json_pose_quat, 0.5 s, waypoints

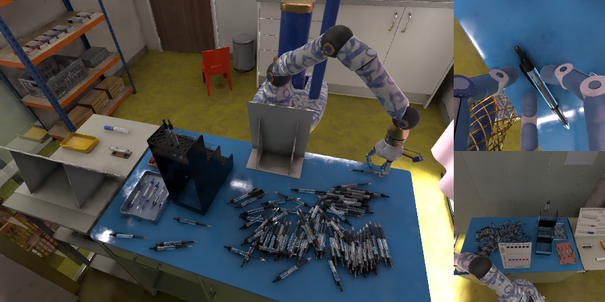R 278 471 24, 1 1 -100, 69 -73 0, 27, tips 0 -22 147, 19 10 147, -19 11 146. Base. Camera 1076 251 858, -60 -33 -73, -41 91 -7
{"arm": {"position": [0.278, 0.471, 0.024], "rotation": [0.002, -0.929, -0.369, -0.004], "gripper": 0.027, "thumb": [0.000, -0.022, 0.147], "index": [0.019, 0.010, 0.147], "middle": [-0.019, 0.011, 0.146]}, "base": [0.000, 0.000, 0.000]}

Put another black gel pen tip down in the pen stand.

{"arm": {"position": [0.278, 0.471, 0.011], "rotation": [0.003, -0.929, -0.369, -0.005], "gripper": 0.024, "thumb": [0.000, -0.019, 0.146], "index": [0.016, 0.009, 0.147], "middle": [-0.017, 0.010, 0.146]}}
